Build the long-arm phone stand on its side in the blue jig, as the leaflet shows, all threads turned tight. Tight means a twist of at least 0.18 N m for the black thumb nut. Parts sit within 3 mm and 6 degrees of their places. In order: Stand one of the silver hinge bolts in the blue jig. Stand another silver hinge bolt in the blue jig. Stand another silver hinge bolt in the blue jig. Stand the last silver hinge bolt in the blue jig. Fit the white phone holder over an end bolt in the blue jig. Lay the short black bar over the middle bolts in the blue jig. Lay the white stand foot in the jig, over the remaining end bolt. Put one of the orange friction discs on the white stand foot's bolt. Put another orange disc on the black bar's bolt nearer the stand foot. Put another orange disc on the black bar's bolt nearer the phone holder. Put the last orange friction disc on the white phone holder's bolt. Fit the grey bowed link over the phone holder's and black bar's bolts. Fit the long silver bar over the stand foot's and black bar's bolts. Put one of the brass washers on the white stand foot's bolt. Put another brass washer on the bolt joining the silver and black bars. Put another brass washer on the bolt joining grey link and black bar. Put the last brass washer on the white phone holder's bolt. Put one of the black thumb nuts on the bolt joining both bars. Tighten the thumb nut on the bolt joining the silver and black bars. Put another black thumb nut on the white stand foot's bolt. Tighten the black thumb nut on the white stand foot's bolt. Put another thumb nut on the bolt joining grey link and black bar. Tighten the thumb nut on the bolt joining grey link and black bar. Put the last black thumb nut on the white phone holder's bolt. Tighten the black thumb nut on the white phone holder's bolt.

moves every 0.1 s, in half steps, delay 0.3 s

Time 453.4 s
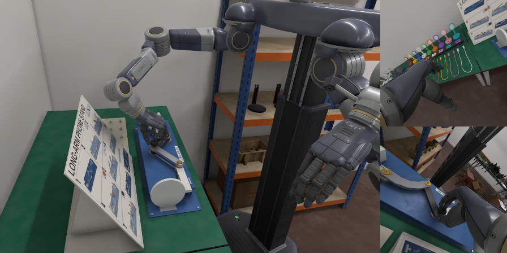C528 R475629462500600500600500510020t515529624i524563625m506565625r490542556l478541551e473552522 L568584355500600500587500550096t515512623i521394624m504394625r487393622l472396602e630596383

R501500501500594500500
R500500503500596500500
R500498503500596500500
R501498501500594500500
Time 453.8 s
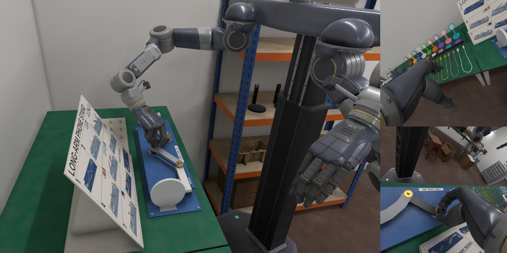C528 R475629461500600500581500441020t515529624i524563625m506565625r490543556l478541551e477553542 L568584356500600500587500550096t515512623i521394624m504394625r487393622l472396602e630596383

R500500500500582500500
R499500501499570501500
R500500503501562501500t501513496i499494498m500493497
R501498501500534500500t500505499i500498499m500497499
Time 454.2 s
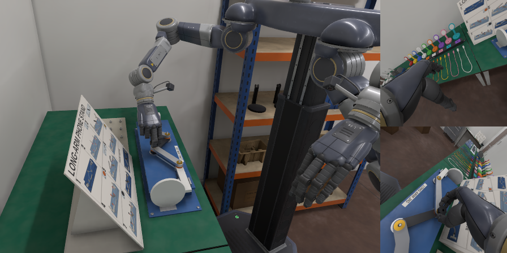C528 R475629461500600501531500405020t515529624i523563625m506565625r490543556l478541551e481548553 L568584356500600500587500550096t515512623i521394624m504394625r487393622l472396602e630596383

R500498500500500500500t500499500i500501500m500501500
R500500503500466500500t500498500i500502500m500502500
R500500503500440500500t500497500i500503500m500503500
R500498503499426501500t500496500i500504500m500504500
